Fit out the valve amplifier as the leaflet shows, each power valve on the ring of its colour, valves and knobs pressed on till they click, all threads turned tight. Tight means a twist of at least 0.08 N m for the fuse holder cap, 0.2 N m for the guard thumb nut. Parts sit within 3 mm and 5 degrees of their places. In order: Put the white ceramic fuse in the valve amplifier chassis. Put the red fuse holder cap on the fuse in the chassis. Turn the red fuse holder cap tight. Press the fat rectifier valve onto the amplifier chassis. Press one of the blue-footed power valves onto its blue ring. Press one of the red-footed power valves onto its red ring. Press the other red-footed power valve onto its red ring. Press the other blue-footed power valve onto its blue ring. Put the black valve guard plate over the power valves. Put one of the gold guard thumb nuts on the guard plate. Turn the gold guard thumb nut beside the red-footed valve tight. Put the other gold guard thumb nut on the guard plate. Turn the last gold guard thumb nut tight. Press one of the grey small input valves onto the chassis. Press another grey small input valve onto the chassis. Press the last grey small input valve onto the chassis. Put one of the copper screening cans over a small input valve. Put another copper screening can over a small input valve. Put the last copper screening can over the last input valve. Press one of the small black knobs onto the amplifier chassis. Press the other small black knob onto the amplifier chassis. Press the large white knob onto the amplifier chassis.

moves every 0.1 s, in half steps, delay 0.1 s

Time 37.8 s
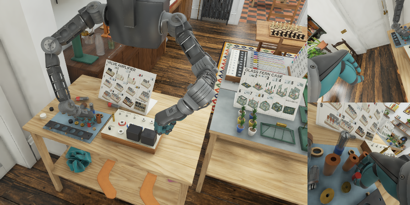C540 R402771521500600499591500542016t515530624i524562626m506561625r490540560e358652556 L514660402494600499598506518004t515467624i516439625m507457574r490460566e565640485

R500490500
R502476499
R503460498500498500500t501514496i499493498r500501498
R512448493500496500500
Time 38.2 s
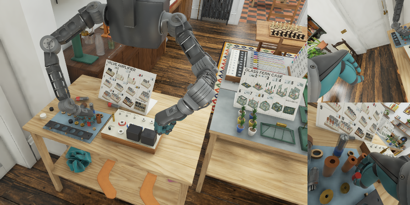C540 R402767521500600499591500542016t515530624i523562625m506560625r490541557e356650557 L514660402494600499598506518004t515467624i516439625m507457574r490460566e565640485

R529442485500494500500
R553446476502490499500
R576454464502484499500
R595462456500480500500e546488433
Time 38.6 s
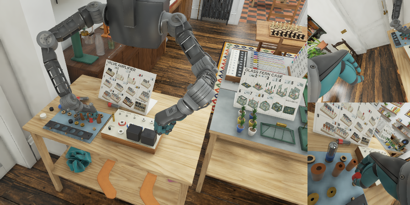C540 R410756517500600499588500548016t515530624i524562625m506560625r490542556e355643554 L514660402494600499598506518004t515467624i516439625m507457574r490460566e565640485

R608470450500480500500e563496426
R604478452502480499500e570504430
R594484458502482499500
R571486467500486500500
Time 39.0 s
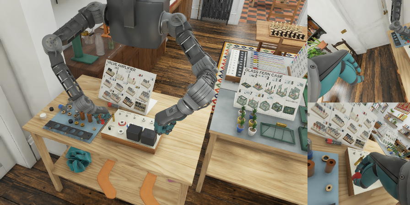C540 R431750508501600500580500560016t515530624i524562625m506560625r490542556e367642540 L514660402494600499598506518004t515467624i516439625m507457574r490460566e565640485

R550490478500490500500
R527494486500494500500
hold
R502500499
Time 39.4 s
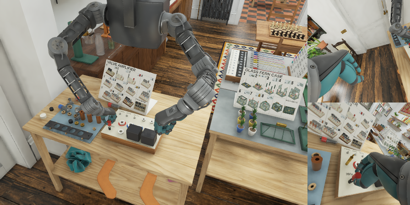C540 R440748503500600500576500565016t515530624i524562625m506560625r490542556e376643533 L514660402494600499598506518004t515467624i516439625m507457574r490460566e565640485

hold
hold
R500502500
R498506501503500501500
R497510499
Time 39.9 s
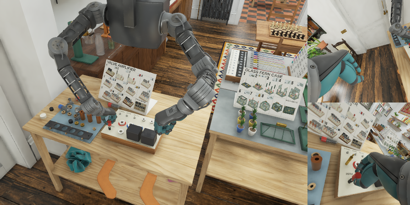C540 R440749503500600500576500565016t515530624i524562625m506560625r490542556e376644533 L514660402494600499598506518004t515467624i516439625m507457574r490460566e565640485

R499510498503500501500
R499510498
R499512498
R500512500
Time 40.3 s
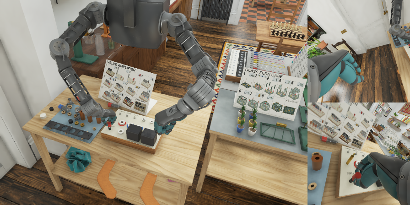C540 R440751503500600502576499565016t515530624i524562625m506560625r490542556e378645533 L514660402494600499598506518004t515467624i516439625m507457574r490460566e565640485

R501512502
R500512500
R500512500
R500510500
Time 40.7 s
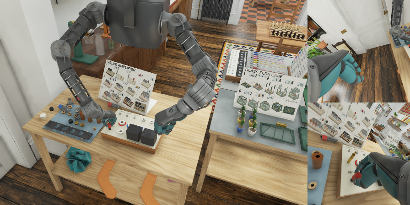C540 R440753503500600502576499565016t515530624i524562625m506560625r490542556e379647533 L514660402494600499598506518004t515467624i516439625m507457574r490460566e565640485

R500510500
R498512501t501515495i499491497r500501500
R498500501t501517495i498490497m500492497
Rt501518494m500491496
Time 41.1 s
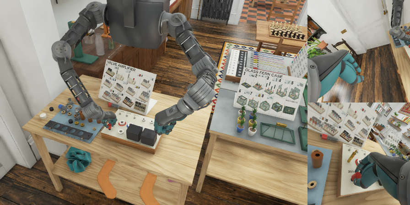C540 R439755503500600502576499565016t515530624i524562625m506560625r490543556e380648533 L514660402494600499598506518004t515467624i516439625m507457574r490460566e565640485

Rm500493497
Rt501519494
hold
hold
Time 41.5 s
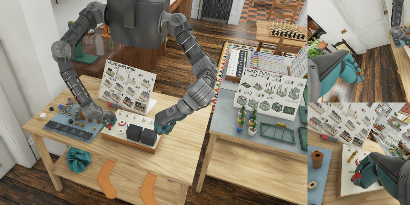C540 R440754503500600502576499565016t515530624i523562625m506560625r490543556e379648533 L514660402494600499598506518004t515467624i516439625m507457574r490460566e565640485

hold
R500496500
R500492500t502519494m500492497
R499494498503500501500t502520493i499489496
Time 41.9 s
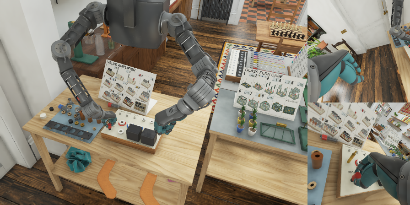C540 R440754503500600502576499565016t515530624i523562625m506560625r490543556e379648533 L514660402494600499598506518004t515467624i516439625m507457574r490460566e565640485

hold
R500504500i498489496
R498508501
hold
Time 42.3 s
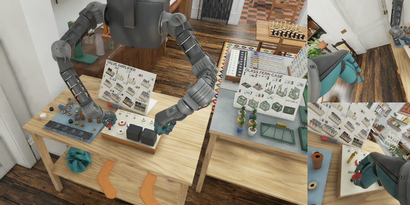C540 R440754503500600503576498565015t515531624i524562625m506560626r490543556e379648533 L514660402494600499598506518004t515467624i516439625m507457574r490460566e565640485

R500504500
R500504500
R500506500
R500506500
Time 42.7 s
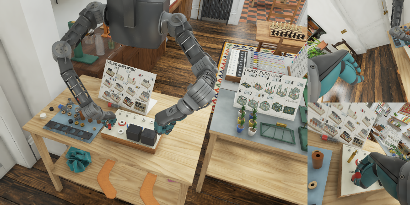C540 R440755503500600503576498565015t515531624i524562625m506560626r490543556e380648533 L514660402494600499598506518004t515467624i516439625m507457574r490460566e565640485

R500506500
R500506500
R500500500
hold
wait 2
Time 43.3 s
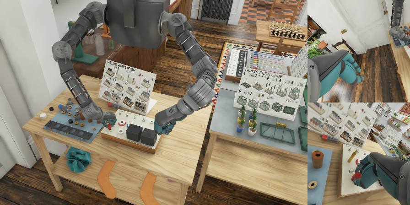C540 R439755503500600503576498565017t515530624i524562625m506560625r490543556e380649533 L514660402494600499598506518004t515467624i516439625m507457574r490460566e565640485

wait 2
Rt501513496i499493498m500495498
Rt500503499i500498499m500499499
Rt500499500i500502500m500502500
Rt500497500i500504500m500504500
Rt500494500i500506500m500509500r500500501
Rt500488500i500510500m500514500r500498505
Rt500492500m500510500r500497506
Rt500497500r500498506
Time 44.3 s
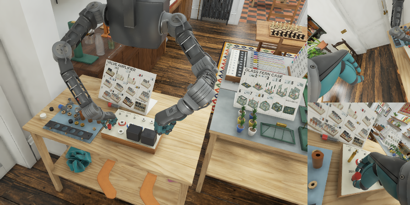C540 R439755503500600503576498565032t515523624i524570625m506570625r490542558e380649533 L514660402494600499598506518004t515467624i516439625m507457574r490460566e565640485

Rr500499505
hold
R504500502r500500502
R514498512
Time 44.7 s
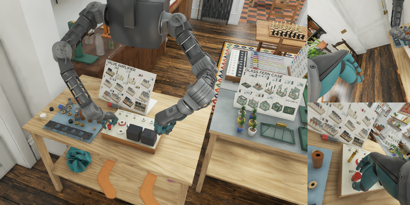C540 R439755503500600503576498565040t515519624i524574625m506575625r490540565e380649533 L514660402494600499598506518004t515467624i516439625m507457574r490460566e565640485

R519498521
R512500523
R503500524
R504502526t501505500
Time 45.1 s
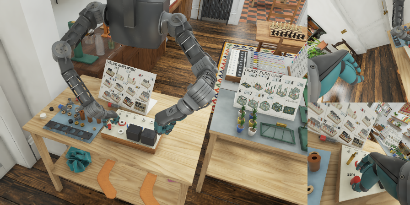C540 R442755506499600503576499565045t514515624i524574625m506575625r490540566e379648533 L514660402494600499598506518004t515467624i516439625m507457574r490460566e565640485

R512502523t501507500
R520502518t501510500
R526500513t500512499
R529500502t497513499
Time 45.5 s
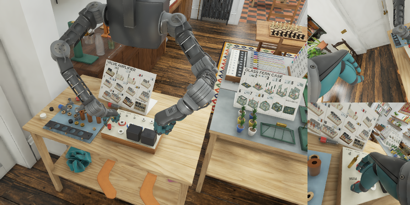C540 R442755510499600503576499565047t518512625i524574625m506575625r490540566e378648534 L514660402494600499598506518004t515467624i516439625m507457574r490460566e565640485

R529500490t494511499
R522498478t492504499
R510498473t492499500
R498500473t493494500
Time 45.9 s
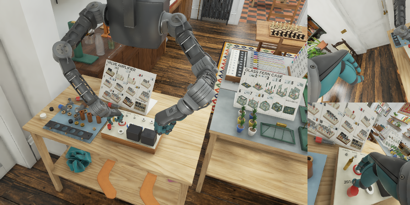C540 R448755510500600503576498565030t518529623i524574625m506575625r490540566e381649533 L514660402494600499598506518004t515467624i516439625m507457574r490460566e565640485

R487502478t496492501
R481502483t499490501
R476502491t501490502
R475502501t503491501
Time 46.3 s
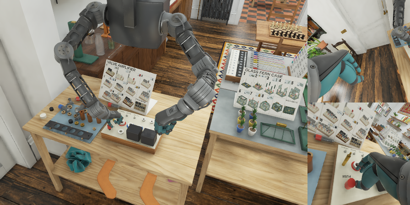C540 R447755505500600503576498565034t510525623i524574625m506575625r490540566e383649532 L514660402494600499598506518004t515467624i516439625m507457574r490460566e565640485

R477502512t505493501
R482502520t507496501
R491500524t508500501
R501500525t507503500
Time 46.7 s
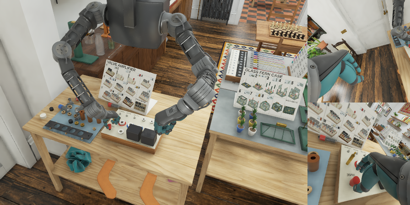C540 R442755506500600503576498565046t510513624i524574625m506575625r490540566e380649533 L514660402494600499598506518004t515467624i516439625m507457574r490460566e565640485

R510500522t506506500
R519502517t503508499
R522500510t500510499
R526500501t497510499
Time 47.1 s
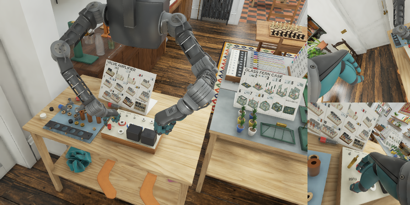C540 R443755510499600503576499565048t520512625i524574625m506575625r490540566e378648534 L514660402494600499598506518004t515467624i516439625m507457574r490460566e565640485

R527500491t494510499
R523498480t492507499
R513498471t490503500
R501500469t489497501
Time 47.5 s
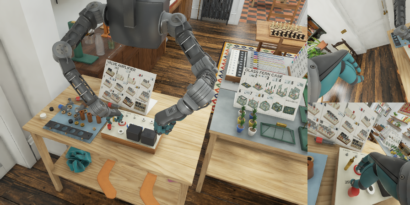C540 R447755510500600504576498565033t522527623i524574625m506575625r490540566e381649533 L514660402494600499598506518004t515467624i516439625m507457574r490460566e565640485

R487502475t491492501
R479502484t495489501
R476502491t499488501
R474502499t502489502
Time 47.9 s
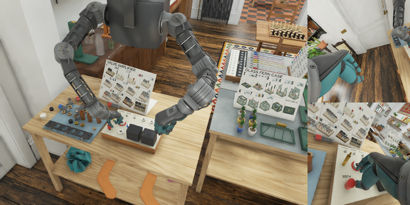C540 R447755505500600503576498565034t509526623i524574625m506575625r490540566e382650532 L514660402494600499598506518004t515467624i516439625m507457574r490460566e565640485

R475502508t505492502
R481500518t507495501
R493500523t507499500
R503500524t507503500
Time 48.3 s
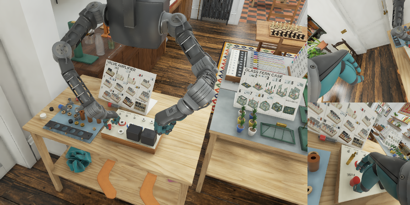C540 R442755506500600503576498565047t510513625i524574625m506575625r490540566e379649534 L514660402494600499598506518004t515467624i516439625m507457574r490460566e565640485

R510502522t506506500
R516502516t504509500
R524500509t501511500
R528500500t498511499
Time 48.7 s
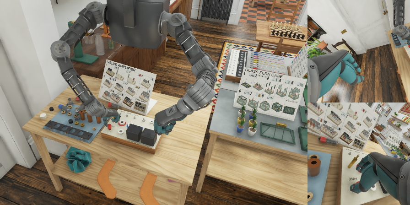C540 R443756510499600503576499565048t519511625i524574625m506575625r490540566e378649534 L514660402494600499598506518004t515467624i516439625m507457574r490460566e565640485

R527500491t495511499
R523498480t492508499
R513498471t490503499
R501500469t489497500
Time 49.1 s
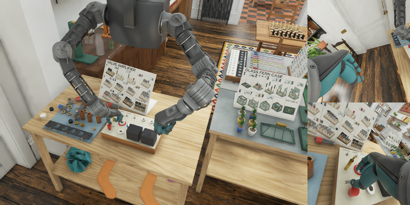C540 R447756510500600504576498565033t522527624i524574625m506575625r490540566e381649533 L514660402494600499598506518004t515467624i516439625m507457574r490460566e565640485

R492500475t491492501
Rt494489501
Rt498489501
R496502498t501492501
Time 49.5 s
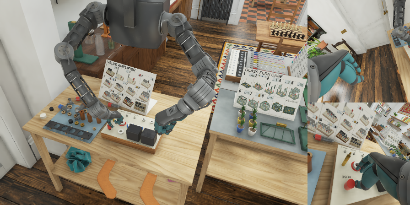C540 R447755506500600503576498565035t510525623i524574625m506575625r490540566e383650532 L514660402494600499598506518004t515467624i516439625m507457574r490460566e565640485

Rt503494501
R497500499t505495501
Rt505497501
R493500500t506498501
R487500498t506500501
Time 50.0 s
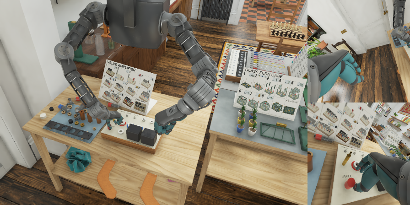C540 R447756505500600503576498565043t510517624i524574625m506575625r490540566e383650532 L514660402494600499598506518004t515467624i516439625m507457574r490460566e565640485

R485500497t507500500
R486500499t507501500
R486502504t508502500
R486502508t507503500
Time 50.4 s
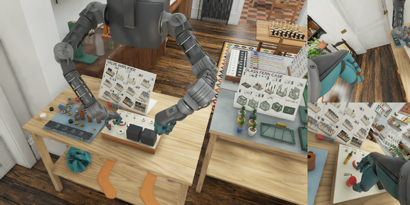C540 R445755505500600503576498565044t512516624i524574625m506575625r490540566e382650533 L514660402494600499598506518004t515467624i516439625m507457574r490460566e565640485

R487500510t507504500
R491500512t506505500
R496500514t504507500
R499500514
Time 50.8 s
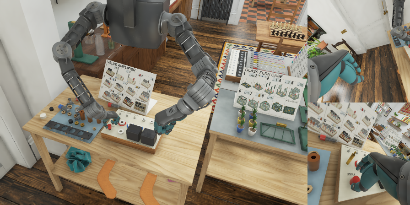C540 R442756506500600503576498565045t518515625i524574625m506575625r490540566e380649534 L514660402494600499598506518004t515467624i516439625m507457574r490460566e565640485

R499500514t500508499
R502500515
R507500512t498508499
R510500513
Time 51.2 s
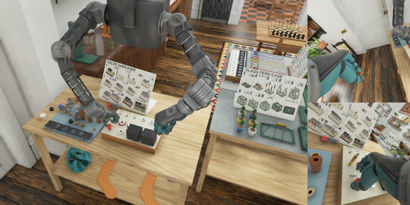C540 R441756508499600503576499565042t519518625i524574625m506575625r490540566e378649534 L514660402494600499598506518004t515467624i516439625m507457574r490460566e565640485

R512500512t497507499
R514500508t496506499
R516500504t495505499
R515500503t494502499
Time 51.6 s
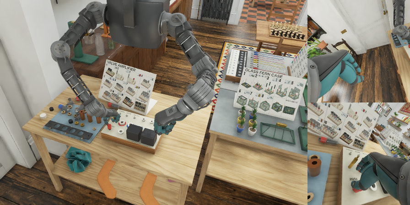C540 R442756510499600503576498565037t519522624i524574625m506575625r490540566e378649535 L514660402494600499598506518004t515467624i516439625m507457574r490460566e565640485

R517498501t493501499
R517498497t492500500
R515498491t492498500
R513500487t493496500
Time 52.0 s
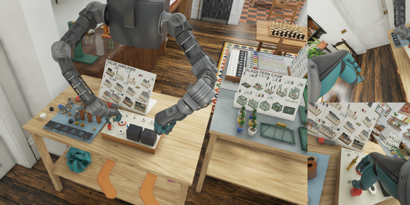C540 R445756512499600504576498565034t517525623i524574625m506575625r490540566e379649534 L514660402494600499598506518004t515467624i516439625m507457574r490460566e565640485

R511500487t493493501
R507500484t494491501
R504500484t496489501
R501500483t498489501
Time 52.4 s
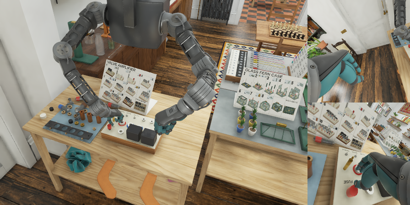C540 R448756510500600503576498565033t512527623i524574625m506575625r490540566e381649533 L514660402494600499598506518004t515467624i516439625m507457574r490460566e565640485

R497502483t501488501
R492502486t503489501
R490500487t504490501
R489500490t505493501
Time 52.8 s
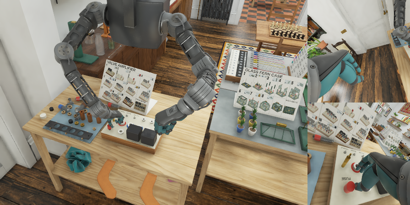C540 R448756507500600503576498565041t509519624i524574625m506575625r490540566e383650532 L514660402494600499598506518004t515467624i516439625m507457574r490460566e565640485

R489500493t507495501
R488502495t507498501
R486502496t507500500
R486500499t506502500
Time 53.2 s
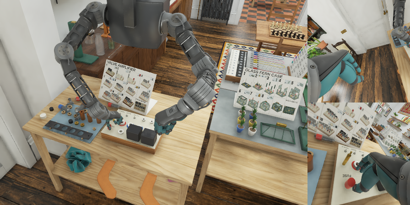C540 R446756505500600503576498565047t512513625i524574625m506575625r490540566e383650532 L514660402494600499598506518004t515467624i516439625m507457574r490460566e565640485

R485500502t506503500
R487500505t505504500
R489500509t505505500
R492500510t504507500
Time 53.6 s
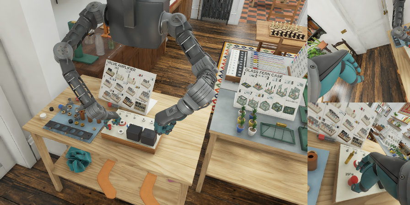C540 R444756505500600503576498565046t516513625i524574625m506575625r490540566e381650533 L514660402494600499598506518004t515467624i516439625m507457574r490460566e565640485

R493500511t503508500
R496500514t502508499
R497500515t502508499
R502500515t501509499
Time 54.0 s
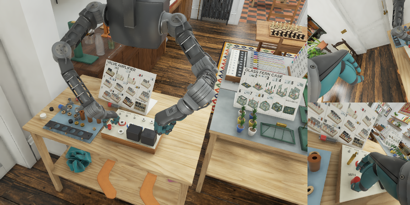C540 R442756506499600503576499565044t517515625i524574625m506575625r490540566e379649534 L514660402494600499598506518004t515467624i516439625m507457574r490460566e565640485

R505500513t500509499
R510500513t499508499
R512500512t497508499
R513500511
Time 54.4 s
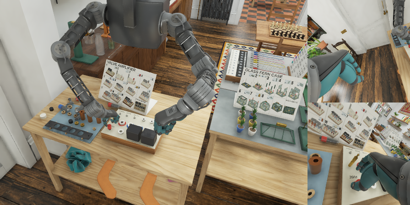C540 R441756509499600503576499565042t519518625i524574625m506575625r490540566e378649535 L514660402494600499598506518004t515467624i516439625m507457574r490460566e565640485

R516498507t496508499
R518498503t495507499
R517498501t493505499
R517500497t492502499
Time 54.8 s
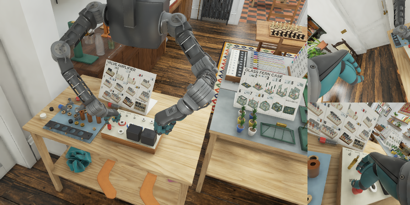C540 R443756511499600503576498565036t520524624i524574625m506575625r490540566e378649535 L514660402494600499598506518004t515467624i516439625m507457574r490460566e565640485

R518500492t491501499
R516500488t492497500
R515498486t491494500
R510500485t492492501
